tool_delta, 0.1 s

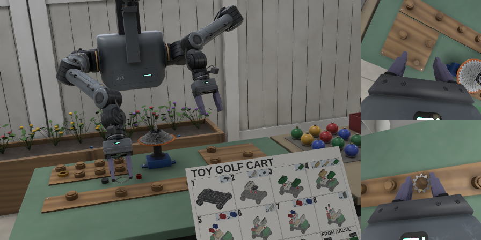R -226 519 1173, 15 76 -63, -97 0 -23, 45. L 98 398 1490, 22 88 -43, -89 0 -46, 68. Base. Camera 581, -2 28 96, 100 6 0

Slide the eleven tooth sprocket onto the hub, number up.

R491480457504500496490 L500500500
